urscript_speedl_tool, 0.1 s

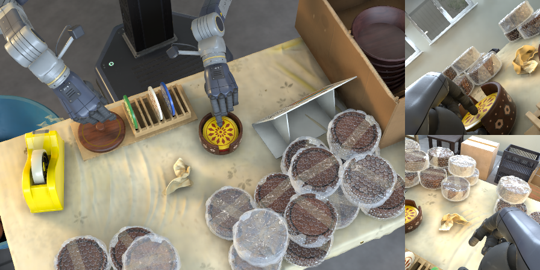R -244 1227 793, 39 89 23, 50 0 -87, 19, tips 15 23 125, 15 71 126, 6 43 75, -10 41 66, -21 39 59. L 17 1369 850, 12 84 -53, -14 54 83, 11, tips 15 -28 124, 16 -64 126, 6 -44 68, -10 -40 62, -21 -39 55. Camera 1408, -2 86 51, 100 2 0

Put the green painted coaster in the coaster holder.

speedl(in_tool([0.000, 0.000, 0.000, 0.00, 0.00, 0.00]), a=5) # right
rq_move(204) # right
set_thumb([0.000, 0.000, 0.000]) # right
set_index([0.000, 0.000, 0.000]) # right
set_middle([0.000, 0.000, 0.000]) # right
set_ring([0.000, 0.000, 0.000]) # right
set_little([0.000, 0.000, 0.000]) # right
speedl(in_tool([0.002, 0.050, -0.016, -0.15, 0.01, -0.04]), a=5) # left
rq_move(228) # left
set_thumb([-0.002, -0.019, 0.000]) # left
set_index([0.000, 0.000, 0.000]) # left
set_middle([0.000, 0.000, 0.000]) # left
set_ring([0.000, -0.015, 0.007]) # left
set_little([-0.006, 0.002, 0.012]) # left
